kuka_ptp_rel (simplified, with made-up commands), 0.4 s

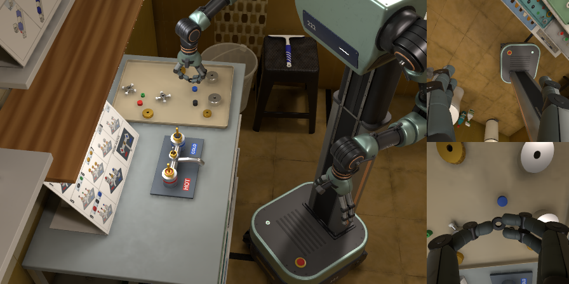R joints -26 53 97 50 -69 -129, 302 -488 920, 0 -1 -100, -71 70 -1, 12, tips 0 -15 130, 12 13 130, -12 14 131. L joints -32 6 130 7 -98 91, 243 248 967, -1 -2 -100, -7 -100 2, 126, tips 0 75 145, 12 -74 147, -12 -74 147. Torso joints 924. Base. Camera 996 778 2244, -34 -55 -76, -84 54 -1

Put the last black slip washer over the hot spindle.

R: PTP_REL {A1 13.30, A2 -14.89, A3 3.23, A4 -13.21, A5 -17.25, A6 -2.92}
R: GRIP(0.0)
